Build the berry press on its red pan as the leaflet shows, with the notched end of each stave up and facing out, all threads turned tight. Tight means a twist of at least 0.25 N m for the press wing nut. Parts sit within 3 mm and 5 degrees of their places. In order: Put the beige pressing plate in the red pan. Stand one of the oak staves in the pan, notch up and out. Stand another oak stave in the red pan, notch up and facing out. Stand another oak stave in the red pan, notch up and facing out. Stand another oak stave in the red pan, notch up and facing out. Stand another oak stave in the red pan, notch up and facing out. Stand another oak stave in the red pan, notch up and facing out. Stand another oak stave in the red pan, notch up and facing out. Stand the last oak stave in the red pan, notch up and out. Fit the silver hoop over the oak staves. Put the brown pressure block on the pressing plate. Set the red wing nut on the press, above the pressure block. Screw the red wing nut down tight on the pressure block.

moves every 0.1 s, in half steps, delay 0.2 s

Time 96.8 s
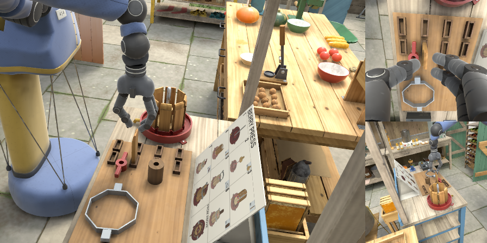C535 R478658473503600500599497489020t500478676i515520678m485520678e370542459

R499524501t500500501i500500501m500500501
R498518504t500502499i500498499m500498499
R498508504t500500501i500501500m500501501
hold
Rt500499501
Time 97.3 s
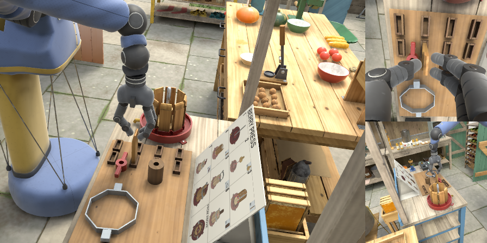C535 R478666472503600500599497490015t500480676i515518678m485518678e372546458

Rt500505500i500496500m500495500
Rm500494500
Rt500505500i500495500m500494500
Rt500505500i500495500m500494500
Rt500500501i500495500m500494499
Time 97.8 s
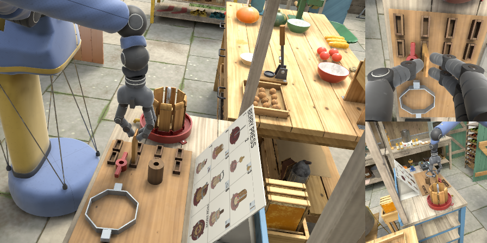C535 R478666472503600500599497490008t500485676i515515678m485514679e371546458

Rt500502499i500499500m500497499
Rt500507496i500496498m500495497
R499498501t500512494i500494496m500493496
Rt500512494i500492496m500492496
Rm500491497
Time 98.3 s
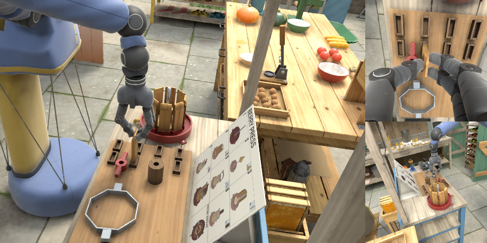C535 R478666472503600500599497490004t500486676i515513678m485512678e371546458

Rt500511496
hold
hold
R497476503
R497450503
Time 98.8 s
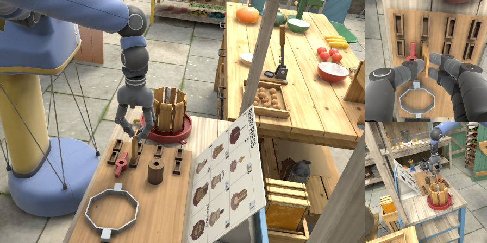C535 R478666472503600500599497490003t500487676i515513677m485512678e371546458

R500418503
R498394504
R498382504
R498380510
R497384527
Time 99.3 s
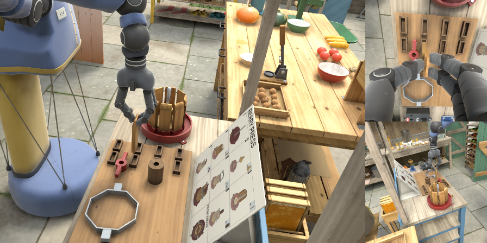C535 R478648472503600500599497490003t500487676i515513677m485512678e368539461

R497396548
R495418576
R497436599500500500500e503452537
R496454613e503438551
R494466617501500499500e506446546
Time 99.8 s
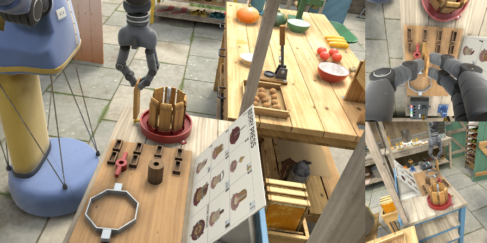C535 R477622484503600499599497490003t500487676i515513677m485512678e365525470

R494470620501500499500
R496472619
R494474617
R500476615503500497500e528496510
R527488594e549500510
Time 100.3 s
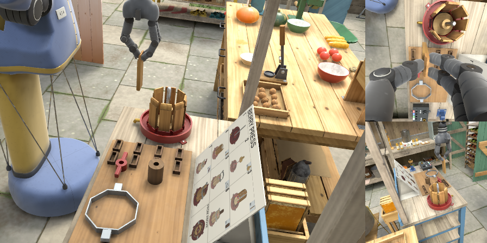C535 R476614514504600498599496490003t500487676i515513677m485512678e367511482

R553510560e569500514
R551554530e568518498
R531596510
R510616499
R499616499
